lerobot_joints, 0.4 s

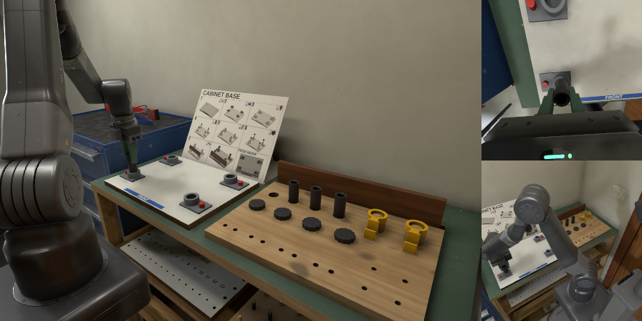R joints -51 37 93 0 49 50, 402 317 90, 0 0 -100, 1 -100 0, 27. Torso joints 493. Base. Camera -50 -575 443, 69 61 -37, 65 -76 -4
{"j1.pos": -50.9, "j2.pos": 37.1, "j3.pos": 93.5, "j4.pos": -0.2, "j5.pos": 49.3, "j6.pos": 50.3, "grip.pos": 25, "t1.pos": 493.2, "forward.pos": 0.0, "left.pos": 0.0, "turn_left.pos": 0.0}

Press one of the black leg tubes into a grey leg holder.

{"j1.pos": -50.9, "j2.pos": 39.5, "j3.pos": 94.3, "j4.pos": -0.3, "j5.pos": 46.2, "j6.pos": 50.4, "grip.pos": 0, "t1.pos": 492.8, "forward.pos": -0.1, "left.pos": 0.2, "turn_left.pos": 0.0}
